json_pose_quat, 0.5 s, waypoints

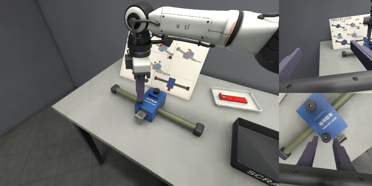R 508 -22 917, 0 0 -100, -100 -6 0, 39. L 426 414 1057, 81 -58 -7, -58 -81 3, 128. Base. Camera 153 -4 1252, 73 -3 -68, -5 -100 0
{"right": {"position": [0.508, -0.022, 0.917], "rotation": [0.001, -0.728, 0.685, -0.001], "gripper": 0.039}, "left": {"position": [0.426, 0.414, 1.057], "rotation": [0.218, 0.699, -0.214, 0.646], "gripper": 0.128}, "base": [0.000, 0.000, 0.000]}

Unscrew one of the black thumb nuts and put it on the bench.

{"right": {"position": [0.507, -0.023, 0.884], "rotation": [0.001, -0.750, 0.661, -0.001], "gripper": 0.023}}
